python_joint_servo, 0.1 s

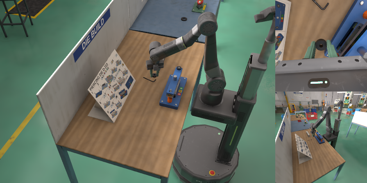R joints -15 22 99 0 58 -104, 463 42 158, 0 -1 -100, -87 -49 0, 31. Torso joints 475. Base. Camera 82 1444 1493, 24 -65 -72, -95 -32 -2
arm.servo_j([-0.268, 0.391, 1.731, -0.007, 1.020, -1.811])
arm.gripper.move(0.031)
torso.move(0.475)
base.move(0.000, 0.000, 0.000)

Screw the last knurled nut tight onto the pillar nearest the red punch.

arm.servo_j([-0.370, 0.304, 1.824, -0.006, 1.014, -1.871])
arm.gripper.move(0.000)
